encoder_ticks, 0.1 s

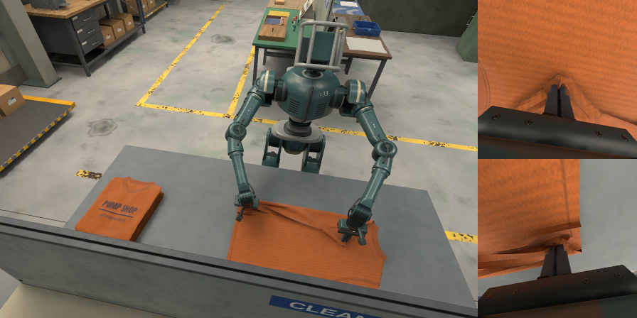R joints 75 20 -111 45 -70 86 -158, 488 -222 824, -46 0 -89, -1 -100 0, 4. L joints 74 25 -101 48 -88 67 -157, 587 244 828, 0 -1 -100, -2 -100 1, 3. Torso joints 462. Base. Camera 1263 -160 1906, -71 -10 -70, -17 98 3
2896,2275,788,2555,1249,3030,255,4,2890,2329,895,2591,1042,2809,260,3,462,0,0,2048

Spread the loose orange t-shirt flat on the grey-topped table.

2902,2289,786,2585,1245,3020,271,0,2898,2351,890,2636,1035,2809,284,0,462,0,0,2048
